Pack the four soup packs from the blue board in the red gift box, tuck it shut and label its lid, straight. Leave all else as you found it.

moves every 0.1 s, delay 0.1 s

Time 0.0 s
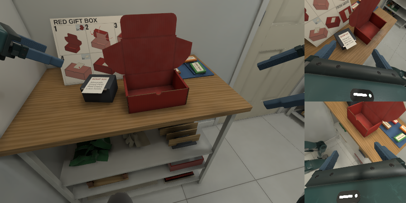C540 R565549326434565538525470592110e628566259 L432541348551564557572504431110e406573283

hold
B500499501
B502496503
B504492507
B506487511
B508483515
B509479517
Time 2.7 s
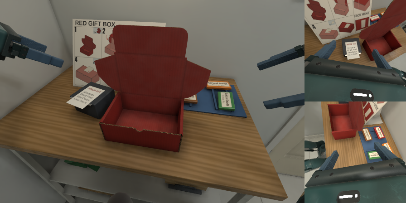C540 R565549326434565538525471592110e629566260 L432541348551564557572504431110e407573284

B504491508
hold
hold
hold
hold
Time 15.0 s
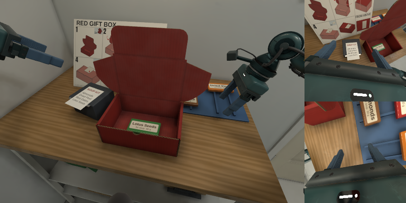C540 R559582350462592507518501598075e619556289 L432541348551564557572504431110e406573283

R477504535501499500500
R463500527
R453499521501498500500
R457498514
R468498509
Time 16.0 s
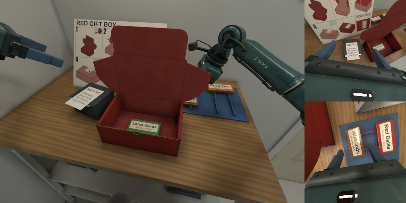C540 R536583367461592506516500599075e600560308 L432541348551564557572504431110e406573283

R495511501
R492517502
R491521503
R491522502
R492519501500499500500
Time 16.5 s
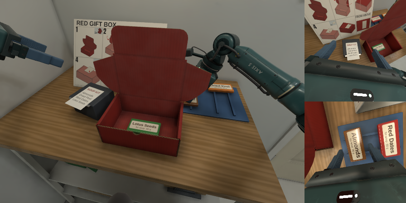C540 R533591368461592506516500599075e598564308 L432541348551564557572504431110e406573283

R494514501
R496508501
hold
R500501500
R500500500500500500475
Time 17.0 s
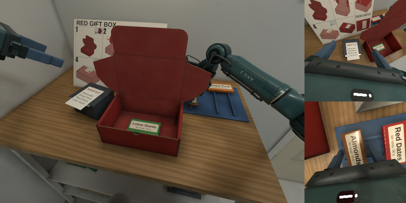C540 R530596368461592506515500599075e597565308 L432541348551564557572504431110e406573283

hold
hold
hold
R500500500
hold
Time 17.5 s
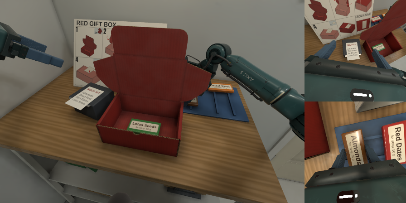C540 R530596368461592506515500599057e597565308 L432541348551564557572504431110e406573283

R500500500500500500491
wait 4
R503492499
R507484498
R516478496500501500500
R528478494
R540482490500501500500
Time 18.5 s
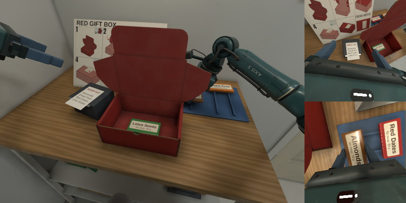C540 R537588367461592506516500599057e602562306 L432541348551564557572504431110e406573283

R548487486500501500500
R546489481
R538489475499501500500
R524490466499502500500
R511490458
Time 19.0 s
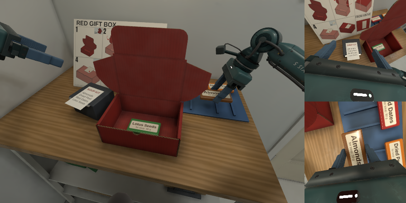C540 R558582355461592507518500598057e618556291 L432541348551564557572504431110e406573283

R500490452500501500500
R493489449
R483488452
R473487458
R463487469499501501500
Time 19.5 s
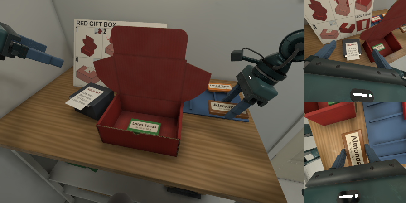C540 R551576328462592508520500598057e627548278 L432541348551564557572504431110e406573284

R454487478
R449490490
R447494499500500500500e462517551
R446498507e458513549
R444500511
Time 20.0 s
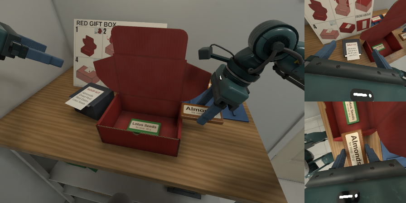C540 R526572325461592507520501598057e611556299 L432541348551564557572504431110e406573283

R444501513
R445501514501500500500
R447503513
R452506512
R464508509
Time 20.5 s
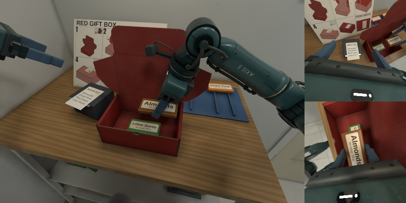C540 R498574331462592507520500598057e585559317 L432541348551564557572504431110e406573283

R476507507
R489504504
hold
hold
hold
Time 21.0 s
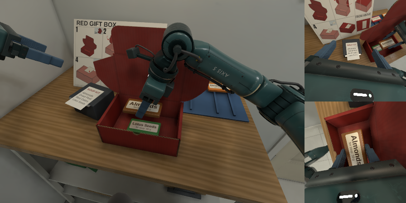C540 R492575333461592508520500598057e579559318 L432541348551564557572504431110e406573283

R500509500
R500520501
R500531502
R500536502
R500534501
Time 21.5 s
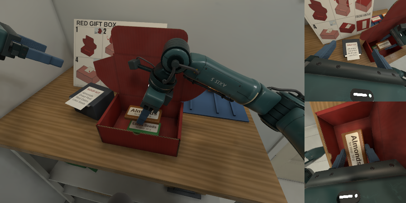C540 R492587334461592508520500598057e581565316 L432541348551564557572504431110e406573283

R500527501
R500517501
R500509500500500500515
R500504500
hold
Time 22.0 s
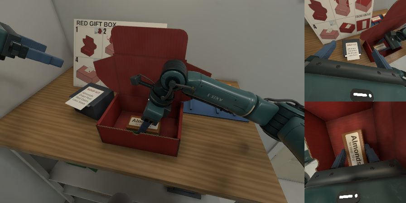C540 R491596334461592508520500598066e583569314 L432541348551564557572504431110e406573283

hold
hold
hold
R502489499
R504477498
R507464497500501500503
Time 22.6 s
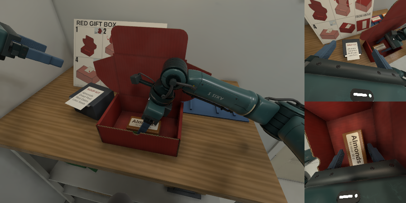C540 R492591333461592508520500598072e583567315 L432541348551564557572504431110e406573283

R512457495
R521461493
R530471491
R539483490
R546492489
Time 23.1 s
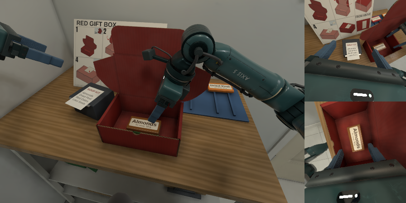C540 R508574329461592508521500598075e592559313 L432541348551564557572504431110e406573283

R552498488
R554500487
R552500488
R552501490
R553505498499499499500
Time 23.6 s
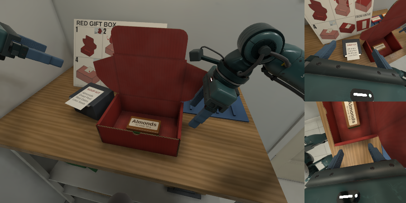C540 R533574324461592509521500598075e618554292 L432541348551564557572504431110e406573283

R551510507
R547513518
R542514527500499499500
R535511535
R528508541500499499500
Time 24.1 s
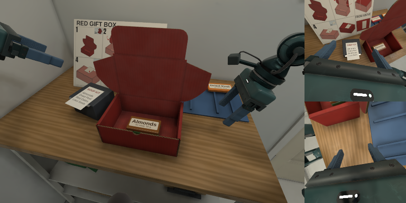C540 R556579335462592507519500598075e627549278 L432541348551564557572504431110e406573284

R524506547500498499500
R522505550
R520504550500499499500
R520503550500499499500
R520503550500498499500
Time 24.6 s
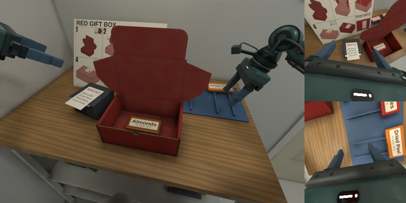C540 R568582361462592506516501599075e617556292 L432541348551564557572504431110e406573283

R520503550
R519503549501499499500
R517502546501499499500
R514502539
R510501529501499499500
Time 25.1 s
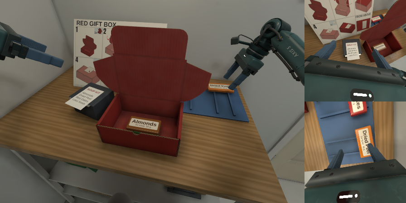C540 R578583385462592505514501599075e600552310 L432541348551564557572504431110e406573283

R506500517
hold
hold
hold
R498505502
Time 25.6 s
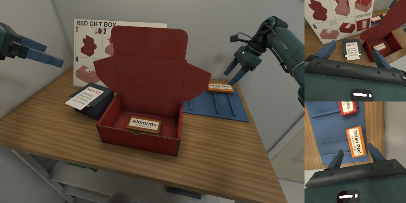C540 R580583390463593505513500599075e595548313 L432541348551564557572504431110e406573283

R496511503
R494517504
R493521504500499500500
R492521503
R493518502
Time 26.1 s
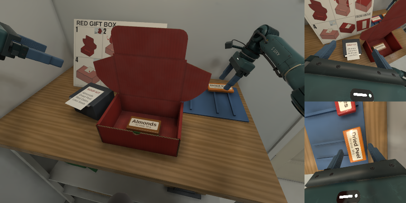C540 R577592391463593505512500599075e592552314 L432541348551564557572504431110e406573283

R495512501
R497508501
R498504501
hold
hold
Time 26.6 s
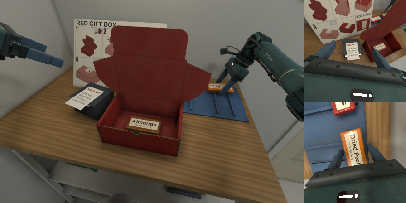C540 R575596392463593505513500599075e592554314 L432541348551564557572504431110e406573283

R500499500500500500475
hold
hold
hold
hold
hold
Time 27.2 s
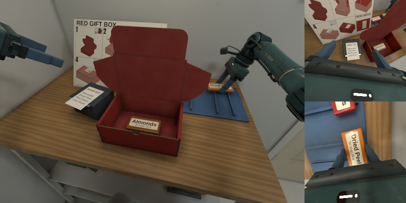C540 R575596392463593505513500599057e592553314 L432541348551564557572504431110e406573283

R500500500500500500491
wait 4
R500493500
R499485498
R497479491
R494480481500501500500
R490484468
R486488458500501501500
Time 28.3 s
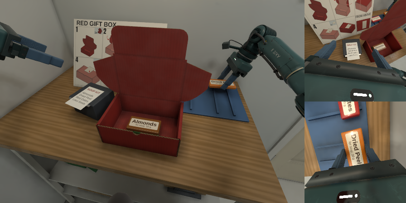C540 R573588386463593506513499599057e601555308 L432541348551564557572504431110e406573283

R484491451499502501500
R484492449
R483492449499501501500
R483491449499502501500
R483491450
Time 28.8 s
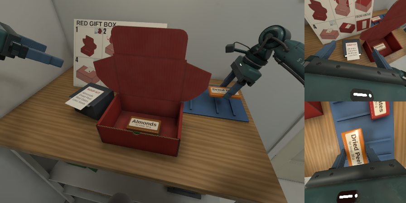C540 R565583360463593507516499599057e618556291 L432541348551564557572504431110e406573283

R484492451499501501500
R482491453500501500500
R480490453500502500500
R473488458
R466486465499501501500
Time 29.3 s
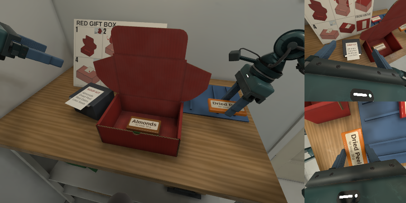C540 R556579334464593508519499598057e626549279 L432541348551564557572504431110e406573284

R460485475
R456487483
R452492493
R449496503
R446498509
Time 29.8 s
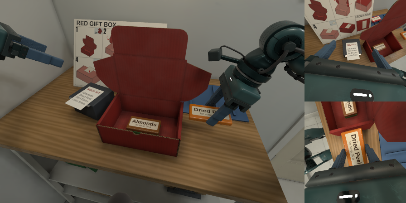C540 R533573324463593507520500598057e613557297 L432541348551564557572504431110e406573284

R446500512
R447501512501501500500
R448501512
R450503512
R455506512
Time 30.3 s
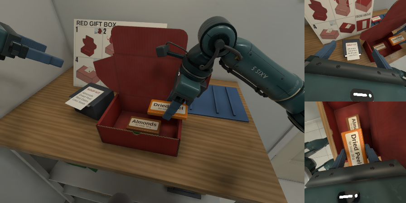C540 R505573329464593507520500598057e587560315 L432541348551564557572504431110e406573283

R466507509
R478507506
R489505504
hold
hold
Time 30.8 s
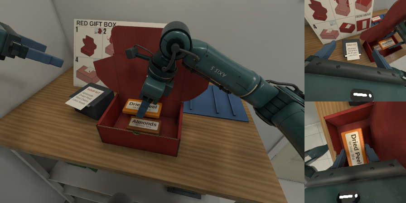C540 R492576333463593508520500598057e577560319 L432541348551564557572504431110e406573283

hold
R501507500
R501516500
R501526501
R501531502
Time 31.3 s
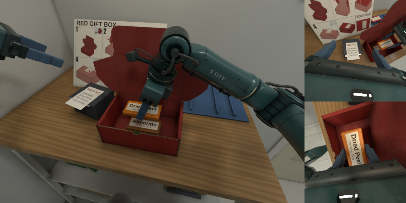C540 R492580333463593508520500598057e579564317 L432541348551564557572504431110e406573283

R501529501
R501522501
R500514500
R500508500500500500515
hold
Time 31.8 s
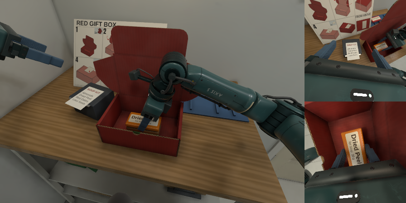C540 R492592334463593508520500598057e581568315 L432541348551564557572504431110e406573283

hold
hold
hold
hold
R502488499
R504476498
